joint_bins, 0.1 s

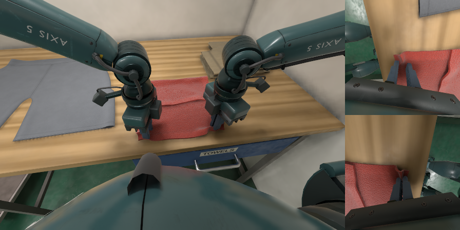R joints 124 46 -124 130 -77 69 148, 335 -173 836, 0 -1 -100, -96 -29 1, 4. L joints 127 12 -124 116 -61 56 156, 340 29 836, -2 0 -100, 95 -30 -2, 20. Torso joints 254. Base. Head -8 50. Camera 105 -11 1177, 64 -9 -77, -14 -99 0

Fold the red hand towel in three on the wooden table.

128 128 128 128 128 128 128 0 127 128 128 127 129 129 127 29 128 128 128 128 128 128
